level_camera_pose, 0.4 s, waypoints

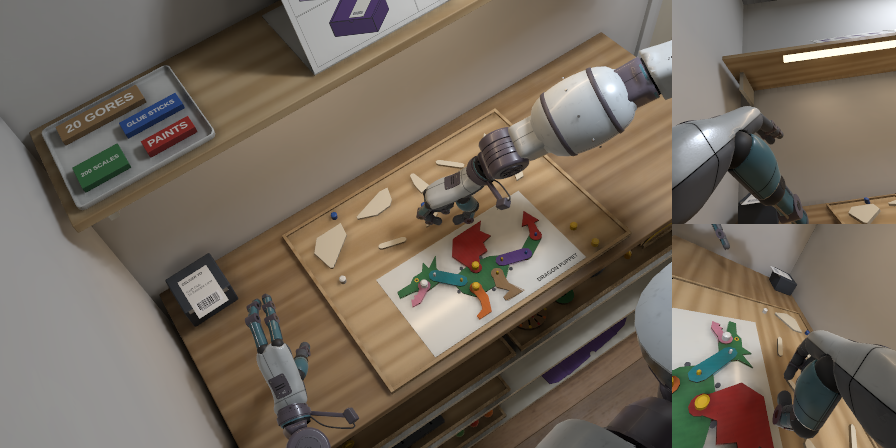R 47 1348 875, 0 100 0, -99 0 10, 10, tips 24 36 133, 26 79 136, 9 54 92. L -298 1231 584, -9 40 91, 42 85 -33, 119, tips 22 14 152, 30 -130 154, 6 -130 154. Base. Camera 1402, -13 83 55, 99 16 0
R512837469500600500401500510010t500500500i500500500m500500500 L425808396491540591542585467119t500500500i500500500m500500500 B500500500

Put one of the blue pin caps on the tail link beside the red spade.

R500839492499600500401499515010i500499500
